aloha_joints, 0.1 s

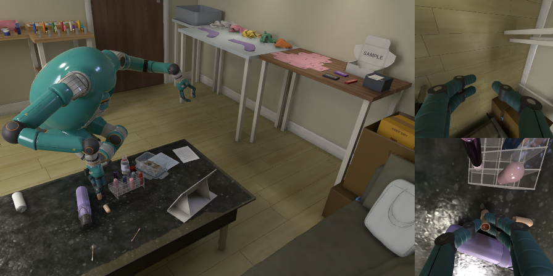R joints -10 64 32 124 68 -81 46, 299 -484 469, 1 2 -100, 86 -52 0, 4, tips 0 -12 145, 12 9 146, -12 10 147. L joints 42 73 3 120 -134 87 74, 560 414 575, 47 19 -86, 67 56 48, 27, tips 0 23 145, 12 -21 146, -12 -21 146. Torso joints 158. Base. Camera 895 -1522 1438, -9 85 -51, 99 14 6
[0.730, 1.275, 0.050, 2.093, -2.334, 1.512, 1.295, 0.22, 0.000, 0.023, 0.145, 0.012, -0.021, 0.146, -0.012, -0.021, 0.146, -0.173, 1.116, 0.567, 2.158, 1.179, -1.416, 0.810, 0.03, 0.000, -0.012, 0.145, 0.012, 0.009, 0.146, -0.012, 0.010, 0.147, 0.158, 0.000, 0.000, 0.000]

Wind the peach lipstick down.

[0.732, 1.275, 0.048, 2.092, -2.334, 1.514, 1.295, 0.22, 0.000, 0.024, 0.145, 0.012, -0.022, 0.146, -0.012, -0.022, 0.146, -0.105, 1.038, 0.566, 2.155, 1.137, -1.499, 1.294, 0.00, 0.000, -0.004, 0.143, 0.012, 0.003, 0.145, -0.012, 0.002, 0.143, 0.158, 0.000, 0.000, 0.000]
